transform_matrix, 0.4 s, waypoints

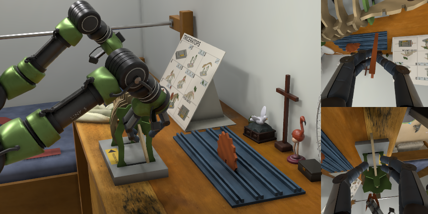R 491 -59 158, -7 50 -86, -100 -4 6, 26, tips 0 -23 146, 12 21 146, -12 21 146. L 540 221 238, 54 -21 -81, 28 96 -6, 0, tips 0 8 144, 12 -9 146, -12 -9 146. Base. Camera 250 -1122 593, 25 91 -32, 96 -27 -4
right matrix: 0.002 -0.998 -0.068 0.491 -0.864 -0.036 0.502 -0.059 -0.504 0.058 -0.862 0.158; gripper: 0.026; thumb: 0.000 -0.023 0.146; index: 0.012 0.021 0.146; middle: -0.012 0.021 0.146
left matrix: -0.791 0.283 0.543 0.540 0.200 0.958 -0.208 0.221 -0.579 -0.056 -0.814 0.238; gripper: 0.000; thumb: 0.000 0.008 0.144; index: 0.012 -0.009 0.146; middle: -0.012 -0.009 0.146
base: 0.000 0.000 0.000

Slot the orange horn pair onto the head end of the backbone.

right matrix: 0.001 -0.998 -0.067 0.491 -0.864 -0.035 0.502 -0.059 -0.503 0.057 -0.862 0.158; gripper: 0.027; middle: -0.012 0.022 0.146
left matrix: -0.807 0.039 0.590 0.505 0.002 0.998 -0.063 0.279 -0.591 -0.050 -0.805 0.219; thumb: 0.000 -0.014 0.131; index: 0.012 0.010 0.137; middle: -0.012 0.010 0.137
